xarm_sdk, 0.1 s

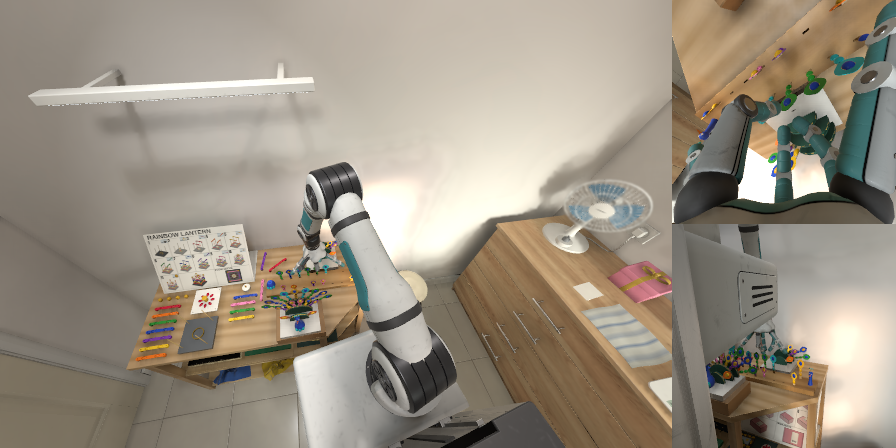R 587 58 135, 2 -8 -100, 98 -18 4, 22, tips 0 -19 146, 113 -37 129, 11 15 147, -11 16 147, -112 -37 130. Base. Camera 18 162 1037, 63 -22 -74, -32 -95 0
arm.set_servo_cartesian([586.9, 58.3, 135.2, 177.9, 4.1, 79.5])
arm.set_gripper_position(119)
arm.move_thumb(0.0, -19.0, 146.5)
arm.move_index(113.0, -36.7, 129.1)
arm.move_middle(11.4, 15.1, 146.7)
arm.move_ring(-11.4, 15.6, 146.6)
arm.move_little(-112.3, -36.5, 129.5)
base.move(0.0, 0.0, 0.0)

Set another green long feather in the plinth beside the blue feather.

arm.set_servo_cartesian([586.6, 61.9, 115.9, 177.6, 4.7, 79.5])
arm.move_thumb(0.0, -18.5, 146.5)
arm.move_index(112.6, -36.5, 129.6)
arm.move_middle(11.6, 15.5, 146.8)
arm.move_ring(-11.5, 15.3, 146.7)
arm.move_little(-112.3, -36.4, 129.5)
base.move(0.1, -0.1, 0.0)
